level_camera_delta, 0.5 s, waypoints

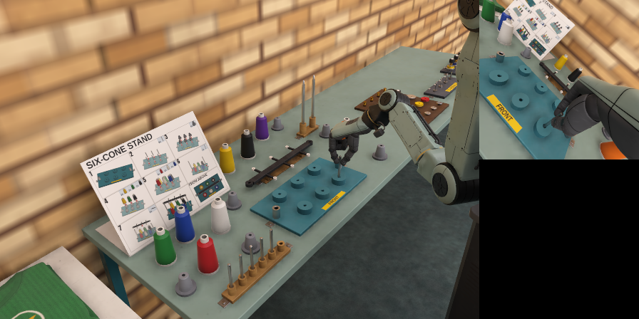R 287 745 1194, -8 100 4, -88 -9 47, 0, tips 19 45 148, 22 67 150, 8 53 76, -14 51 67. Base. Camera 1667, -3 52 86, 100 7 0

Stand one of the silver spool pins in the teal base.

R499503501500500500500t501504499i501496499m500501500r500501500
